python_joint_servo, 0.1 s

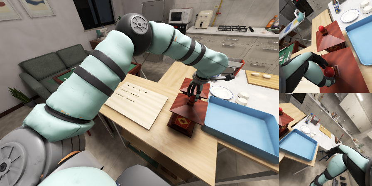R joints 93 103 -48 131 -129 120 -146, 378 -324 427, -1 0 -100, 92 -40 -1, 81, tips 13 -10 103, 18 89 104, 3 90 105. L joints 125 26 -119 74 139 -74 111, 545 9 247, -31 -18 -93, -81 -47 36, 38, tips 13 -14 105, 18 -65 105, 3 -64 105. Torso joints 259. Base. Head 33 38. Camera 122 44 611, 59 43 -68, 54 -84 -6
right.servo_j([1.621, 1.794, -0.830, 2.282, -2.254, 2.088, -2.551])
right.gripper.move(0.081)
right.move_thumb(0.013, -0.010, 0.103)
right.move_index(0.018, 0.089, 0.104)
right.move_middle(0.003, 0.090, 0.105)
left.servo_j([2.185, 0.459, -2.082, 1.296, 2.419, -1.284, 1.932])
left.gripper.move(0.038)
left.move_thumb(0.013, -0.014, 0.105)
left.move_index(0.018, -0.065, 0.105)
left.move_middle(0.003, -0.064, 0.105)
torso.move(0.259)
base.move(0.000, 0.000, 0.000)
head.move(0.573, 0.663)

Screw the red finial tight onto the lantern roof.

right.servo_j([1.622, 1.793, -0.830, 2.281, -2.254, 2.090, -2.552])
left.servo_j([2.182, 0.416, -2.082, 1.242, 2.518, -1.450, 2.401])
head.move(0.571, 0.661)
